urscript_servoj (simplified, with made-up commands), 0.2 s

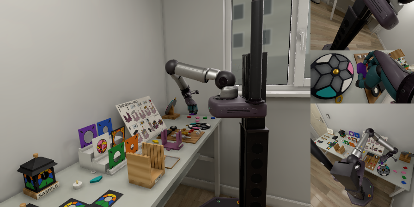R joints 21 74 -59 91 -131 -95 -35, 248 -306 112, 1 9 -100, -46 89 7, 20, tips 17 22 107, 17 69 108, 6 45 63, -10 43 56, -22 42 51. Torso joints 774. Base. Camera 258 1208 485, 18 -97 -18, -98 -17 -6
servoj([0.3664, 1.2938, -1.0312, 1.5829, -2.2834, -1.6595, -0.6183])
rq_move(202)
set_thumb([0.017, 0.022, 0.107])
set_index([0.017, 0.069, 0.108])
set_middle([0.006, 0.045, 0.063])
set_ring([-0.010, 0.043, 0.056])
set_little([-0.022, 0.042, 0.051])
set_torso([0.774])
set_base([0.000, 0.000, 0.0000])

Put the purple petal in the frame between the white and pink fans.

servoj([0.3246, 1.3562, -1.0310, 1.5674, -2.3393, -1.5733, -0.7659])
rq_move(243)
set_thumb([0.017, 0.027, 0.105])
set_index([0.018, 0.063, 0.105])
set_middle([0.007, 0.044, 0.063])
set_ring([-0.010, 0.042, 0.056])
set_little([-0.021, 0.042, 0.051])
